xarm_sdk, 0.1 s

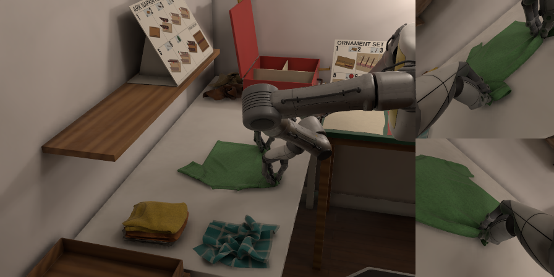R 555 -205 17, 4 0 -100, 100 5 4, 0, tips 18 45 134, 27 57 136, 6 55 136, -11 51 131. L 478 9 17, 4 0 -100, -100 -5 -4, 0, tips 17 -41 134, 25 -54 136, 5 -51 135, -11 -51 131. Base. Camera 240 1415 888, 29 -85 -45, -95 -30 -4
right.set_servo_cartesian([554.8, -205.4, 17.3, 177.8, 0.1, 93.1])
right.set_gripper_position(0)
right.move_thumb(17.7, 45.4, 134.5)
right.move_index(27.0, 57.1, 136.0)
right.move_middle(6.2, 54.7, 135.7)
right.move_ring(-11.2, 51.1, 131.4)
left.set_servo_cartesian([477.8, 9.0, 17.1, -178.0, 0.1, -87.1])
left.set_gripper_position(0)
left.move_thumb(17.0, -40.9, 134.0)
left.move_index(25.3, -53.8, 135.6)
left.move_middle(5.2, -51.2, 135.2)
left.move_ring(-11.3, -51.1, 131.1)
base.move(0.0, 0.0, 0.0)

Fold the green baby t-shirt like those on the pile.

right.set_servo_cartesian([555.2, -205.3, 17.2, 178.2, 0.2, 92.8])
right.move_thumb(23.7, 86.4, 111.0)
right.move_index(19.3, 33.2, 123.9)
right.move_middle(5.7, 40.8, 127.8)
right.move_ring(-11.2, 51.3, 131.5)
left.set_servo_cartesian([479.6, 9.8, 18.3, -178.3, 0.0, -87.3])
left.set_gripper_position(2)
left.move_thumb(22.7, -81.2, 112.4)
left.move_index(19.5, -31.4, 123.3)
left.move_middle(5.4, -38.7, 127.7)
left.move_ring(-11.3, -51.6, 130.8)
base.move(0.1, 0.1, 0.0)
